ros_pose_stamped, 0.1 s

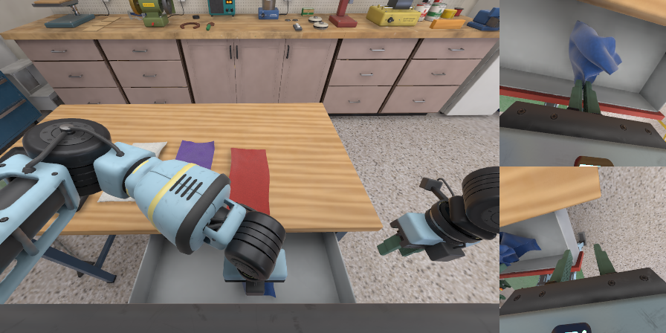R 311 -316 921, 0 14 -99, 0 -99 -14, 41. L 268 -10 866, -1 0 -100, 0 -100 0, 5. Base. Head 0 49. Camera 170 0 1355, 66 0 -75, 0 -100 0
right_pose: {position: {x: 0.3108, y: -0.3159, z: 0.9213}, orientation: {x: -0.998, y: 0.003, z: -0.002, w: 0.068}}
right_gripper: {position: 0.0410}
left_pose: {position: {x: 0.2682, y: -0.0096, z: 0.8655}, orientation: {x: 1.000, y: -0.002, z: -0.003, w: 0.000}}
left_gripper: {position: 0.0050}
base: {forward: 0.0000, left: 0.0000, turn_left: 0.000}
head: {pan: -0.001, tilt: 0.849}

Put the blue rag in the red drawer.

right_pose: {position: {x: 0.3118, y: -0.3144, z: 0.9213}, orientation: {x: -0.998, y: 0.003, z: -0.002, w: 0.066}}
left_pose: {position: {x: 0.2682, y: -0.0072, z: 0.8640}, orientation: {x: 1.000, y: -0.001, z: -0.003, w: 0.000}}
left_gripper: {position: 0.0063}
base: {forward: 0.0001, left: 0.0000, turn_left: 0.000}
